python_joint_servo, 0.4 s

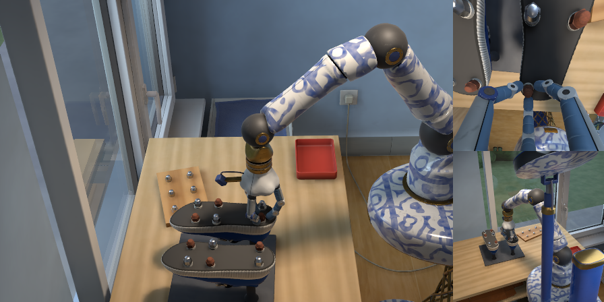R joints -23 28 -5 97 3 55 134, 510 157 176, 0 0 -100, -45 -90 0, 23, tips 0 -19 147, 17 9 147, -18 10 147. Torso joints 589. Base. Camera 473 1354 1278, 7 -80 -60, -100 -5 -6
arm.servo_j([-0.396, 0.483, -0.080, 1.692, 0.048, 0.965, 2.330])
arm.gripper.move(0.023)
arm.move_thumb(0.000, -0.019, 0.147)
arm.move_index(0.017, 0.009, 0.147)
arm.move_middle(-0.018, 0.010, 0.147)
torso.move(0.589)
base.move(0.000, 0.000, 0.000)

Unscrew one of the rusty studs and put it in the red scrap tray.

arm.servo_j([-0.433, 0.486, -0.127, 1.694, 0.072, 0.963, 2.523])
arm.gripper.move(0.001)
arm.move_thumb(0.000, -0.010, 0.144)
arm.move_index(0.006, 0.004, 0.143)
arm.move_middle(-0.007, 0.004, 0.143)
